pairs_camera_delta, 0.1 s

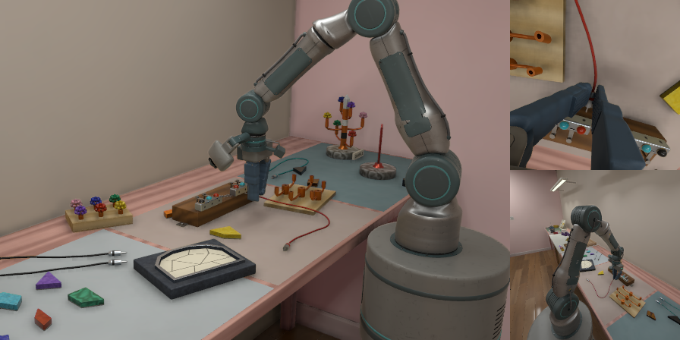R -1 69 1663, 1 94 33, -56 28 -78, 8. Base. Camera 604, 3 -96 -29

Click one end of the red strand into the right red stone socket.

position x=-11 y=-3 z=+7 grip=-2 | base forward=+0 left=+0 turn_left=+0.0
